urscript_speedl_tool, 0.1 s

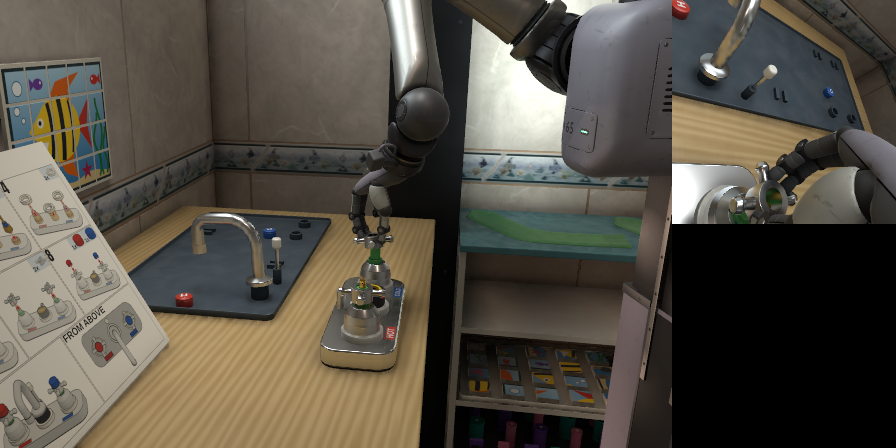R 57 287 888, 5 99 -10, -60 11 79, 24, tips 12 21 104, 19 58 105, 5 58 105, -9 36 46. Base. Camera 396, 0 29 96, 100 -1 0

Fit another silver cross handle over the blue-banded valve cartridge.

speedl(in_tool([0.002, -0.015, 0.005, 0.00, 0.00, 0.00]), a=5)
rq_move(227)
set_thumb([0.000, 0.000, 0.000])
set_index([0.000, 0.000, 0.000])
set_middle([0.000, 0.000, 0.000])
set_ring([0.000, 0.000, 0.000])
set_base([0.000, 0.000, 0.00])
